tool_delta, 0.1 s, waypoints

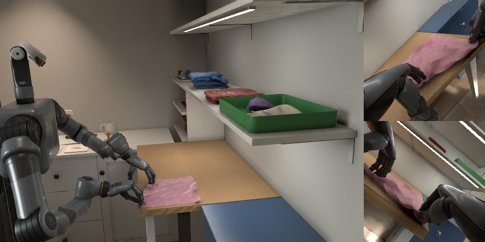R -198 604 1249, 60 79 12, 78 -61 14, 0, tips 15 43 123, 24 50 125, 6 48 124, -13 48 121. L -217 613 1441, -5 100 2, -100 -5 3, 81, tips 16 1 124, 28 -95 125, 6 -97 125, -17 -95 121. Base. Camera 1463, -1 22 98, 100 4 0

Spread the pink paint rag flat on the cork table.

R500501500500500501500t506530485i498480490m500491495r499501500 L499505501499500500499t500500500i501500500m500502500r500500500 B499500500
